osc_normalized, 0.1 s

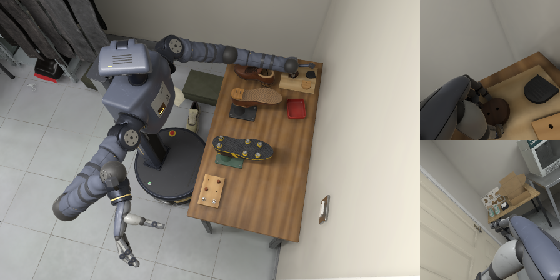R 394 -560 1443, 94 -19 -29, -22 -97 -6, 96, tips 15 -12 123, 21 106 124, 4 106 125, -13 107 122, -28 104 102. L 599 559 823, 12 3 -99, 25 -97 0, 33, tips 15 -12 124, 15 -76 125, 6 -44 74, -10 -40 66, -22 -39 60. Base. Camera 646 -564 2378, -20 35 -92, 93 36 -7

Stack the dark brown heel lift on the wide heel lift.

[0.000, 0.000, 0.000, 0.000, 0.000, 0.000, -1.00, 0.000, 0.000, 0.000, 0.000, 0.000, 0.000, 0.000, 0.000, 0.000, 0.000, 0.000, 0.000, 0.000, 0.000, 0.000, 0.000, 0.000, 0.000, 0.000, 0.000, 0.000, 0.34, 0.000, 0.028, 0.000, -0.006, -0.021, 0.000, 0.000, 0.000, 0.000, 0.000, 0.000, 0.000, 0.000, 0.000, 0.000, 0.000, 0.000, 0.000]
